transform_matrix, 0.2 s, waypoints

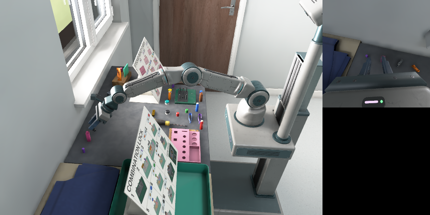R 885 210 133, 65 19 -73, 31 -95 2, 30. Base. Camera 453 1161 1005, 7 -79 -61, -100 -8 0
matrix: 0.691 0.306 0.655 0.885 0.237 -0.952 0.194 0.210 0.683 0.021 -0.730 0.133; gripper: 0.030
base: 0.000 0.000 0.000

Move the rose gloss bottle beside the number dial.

matrix: 0.658 0.266 0.704 0.909 0.189 -0.964 0.188 0.200 0.729 0.009 -0.685 0.105
